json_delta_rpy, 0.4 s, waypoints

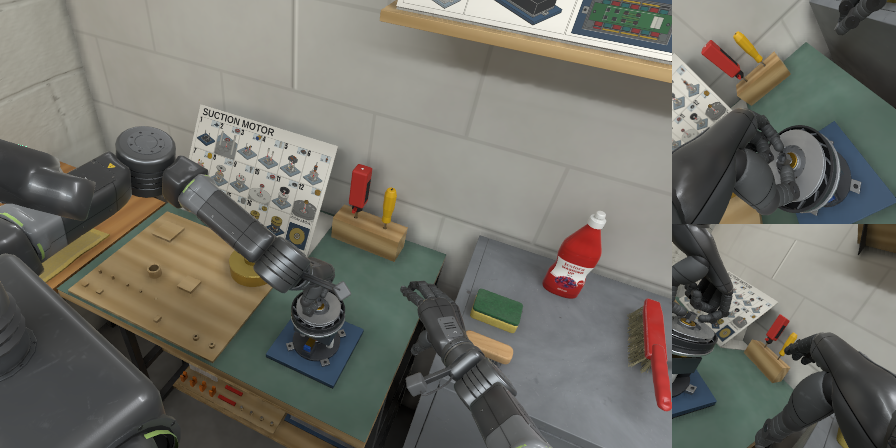R 554 -190 151, 34 55 -76, 50 58 64, 96, tips 15 -12 123, 21 106 124, 4 106 125, -13 107 122, -28 104 102. L 477 -17 132, 1 -1 -100, -98 -18 0, 10, tips 18 -29 107, 17 -65 108, 6 -43 74, -10 -40 66, -22 -39 60. Base. Camera -24 -387 868, 63 43 -64, 61 -79 7

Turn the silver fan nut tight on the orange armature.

{"right": {"position": {"x": 0.0, "y": 0.5, "z": 0.9}, "rotation": {"roll": 0.0, "pitch": -0.1, "yaw": 0.0}, "thumb": {"thumb_x": 0.0, "thumb_y": 0.1, "thumb_z": 0.0}, "ring": {"ring_x": 0.0, "ring_y": -0.1, "ring_z": 0.0}}, "left": {"position": {"x": -2.2, "y": 0.0, "z": 0.1}, "rotation": {"roll": 0.5, "pitch": 0.2, "yaw": 29.5}, "thumb": {"thumb_x": 0.1, "thumb_y": 0.7, "thumb_z": 0.0}, "index": {"index_x": -0.1, "index_y": 0.3, "index_z": -0.1}, "middle": {"middle_x": 0.0, "middle_y": -0.4, "middle_z": -0.5}, "ring": {"ring_x": -0.1, "ring_y": -0.3, "ring_z": -0.5}, "little": {"little_x": 0.2, "little_y": 0.1, "little_z": 0.0}}, "base": {"forward": -0.1, "left": 0.0, "turn_left": 0.0}}
